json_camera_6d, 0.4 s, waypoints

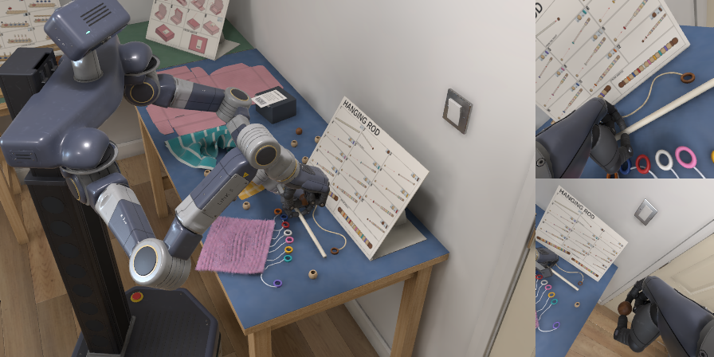R 84 61 1239, 2 77 63, 92 -26 30, 9, tips 18 29 106, 18 63 107, 6 44 68, -10 41 60, -21 40 55. L 97 112 1694, 3 78 63, -92 27 -29, 0, tips 17 -35 105, 19 -54 108, 6 -45 64, -10 -41 58, -22 -40 52. Base. Camera 1953, -2 -78 -63
{"right": {"position": [0.084, 0.061, 1.239], "rotation": [-0.401, -0.574, 0.714, 0.916, -0.265, 0.302], "gripper": 0.009, "thumb": [0.018, 0.029, 0.106], "index": [0.018, 0.063, 0.107], "middle": [0.006, 0.044, 0.068], "ring": [-0.010, 0.041, 0.060], "little": [-0.021, 0.040, 0.055]}, "left": {"position": [0.097, 0.112, 1.694], "rotation": [0.398, 0.569, -0.720, -0.917, 0.270, -0.293], "gripper": 0.000, "thumb": [0.017, -0.035, 0.105], "index": [0.019, -0.054, 0.108], "middle": [0.006, -0.045, 0.064], "ring": [-0.010, -0.041, 0.058], "little": [-0.022, -0.040, 0.052]}, "base": [0.000, 0.000, 0.000]}

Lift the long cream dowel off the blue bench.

{"right": {"position": [0.084, 0.061, 1.239], "rotation": [-0.401, -0.574, 0.714, 0.916, -0.265, 0.302], "gripper": 0.008, "thumb": [0.018, 0.030, 0.105], "index": [0.018, 0.060, 0.106], "middle": [0.006, 0.044, 0.068], "ring": [-0.010, 0.041, 0.060], "little": [-0.021, 0.040, 0.055]}, "left": {"position": [0.097, 0.105, 1.688], "rotation": [0.398, 0.570, -0.719, -0.917, 0.270, -0.293], "gripper": 0.000, "thumb": [0.019, -0.049, 0.098], "index": [0.022, -0.042, 0.100], "middle": [0.006, -0.045, 0.064], "ring": [-0.011, -0.042, 0.057], "little": [-0.021, -0.041, 0.051]}, "base": [0.000, 0.000, 0.000]}
